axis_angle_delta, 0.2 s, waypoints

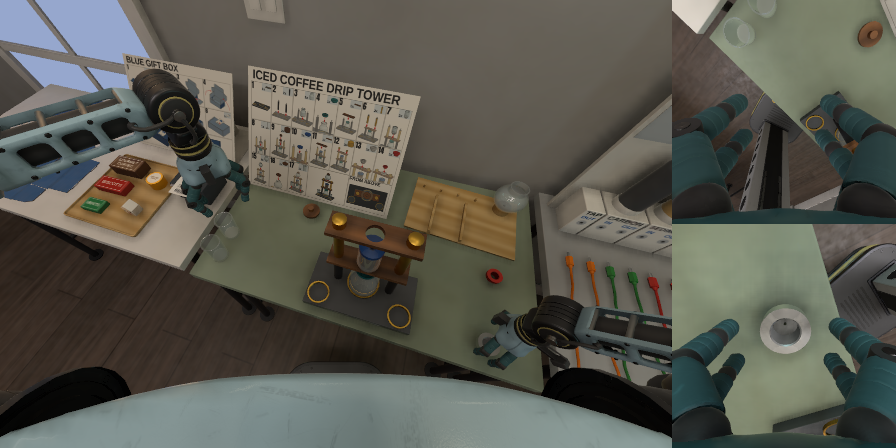R 220 -388 795, -1 1 -100, -73 68 1, 78, tips 18 -47 131, 19 47 131, -19 47 131, -19 -47 131. L 464 238 1052, 0 0 -100, 50 -87 0, 62, tips 19 39 131, 19 -39 131, -19 -39 131, -19 39 131. Base. Head 0 58. Camera 122 -1 1497, 53 0 -85, 0 -100 0

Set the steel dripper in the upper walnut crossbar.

right position: -0.2 0.0 -1.6; rotation: 0.09 0.78 0.62 0.3; gripper: 6.1; thumb: 0.0 1.2 0.0; index: 0.0 -1.2 0.0; middle: 0.0 -1.3 0.0; ring: 0.0 1.3 0.0
left position: 0.0 0.1 0.0; rotation: 0.21 -0.94 0.28 0.4; gripper: 6.3; thumb: 0.0 0.0 0.0; index: 0.0 0.0 0.0; middle: 0.0 0.0 0.0; ring: 0.0 0.0 0.0
base: 0.0 0.0 0.0
head: -0.1 -0.1
